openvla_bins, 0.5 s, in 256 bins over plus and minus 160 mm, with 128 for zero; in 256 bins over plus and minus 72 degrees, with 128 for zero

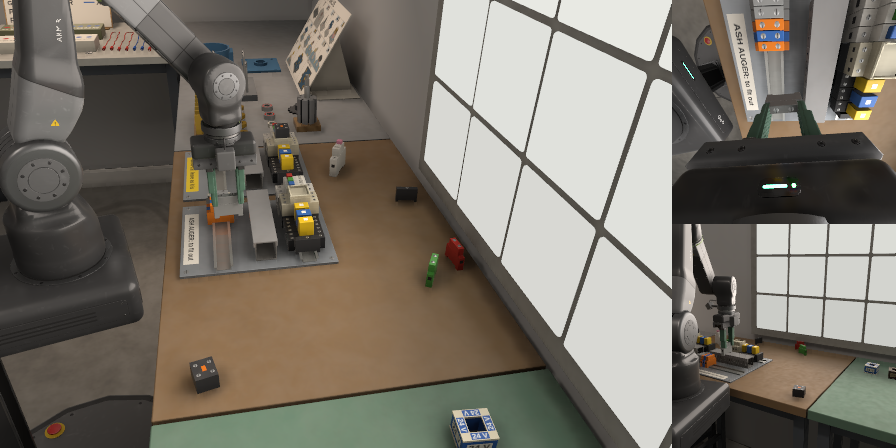R -203 -50 1057, -3 85 53, 96 -12 24, 37. Base. Camera 1494, 3 -84 -54

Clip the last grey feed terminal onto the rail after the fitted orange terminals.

106 136 176 128 133 131 63 128 128 128
